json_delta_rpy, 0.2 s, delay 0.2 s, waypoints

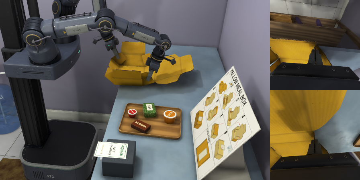R 601 -80 853, -31 -1 -95, 2 -100 0, 2. L 396 144 863, 41 1 -91, -2 100 0, 2. Base. Camera 667 -1394 1593, -9 84 -53, 99 11 2

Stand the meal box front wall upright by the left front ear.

{"right": {"position": {"x": -22.5, "y": 0.1, "z": 8.2}, "rotation": {"roll": 0.5, "pitch": -21.9, "yaw": 0.1}, "grip": 0.00}, "left": {"position": {"x": 22.2, "y": 3.6, "z": -1.6}, "rotation": {"roll": -0.7, "pitch": 20.4, "yaw": -0.2}, "grip": 0.00}, "base": {"forward": -0.1, "left": 0.0, "turn_left": 0.0}}
